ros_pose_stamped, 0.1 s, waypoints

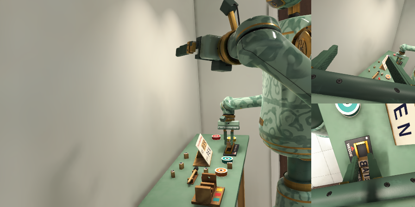R 234 -389 58, 6 21 -98, 97 -23 1, 21. L 362 366 549, 48 -88 -7, -87 -45 -20, 110. Base. Camera 371 1058 553, 17 -97 -17, -98 -15 -9
right_pose: {position: {x: 0.2336, y: -0.3894, z: 0.0585}, orientation: {x: -0.780, y: -0.616, z: -0.090, w: 0.066}}
right_gripper: {position: 0.0208}
left_pose: {position: {x: 0.3620, y: 0.3656, z: 0.5490}, orientation: {x: 0.586, y: -0.437, z: 0.619, w: 0.287}}
left_gripper: {position: 0.1100}
base: {forward: 0.0000, left: 0.0000, turn_left: 0.000}

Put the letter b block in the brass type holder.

right_pose: {position: {x: 0.2314, y: -0.3974, z: 0.0491}, orientation: {x: -0.780, y: -0.616, z: -0.091, w: 0.066}}
right_gripper: {position: 0.0000}
left_pose: {position: {x: 0.3620, y: 0.3653, z: 0.5483}, orientation: {x: 0.587, y: -0.436, z: 0.619, w: 0.286}}
base: {forward: 0.0001, left: 0.0004, turn_left: 0.000}
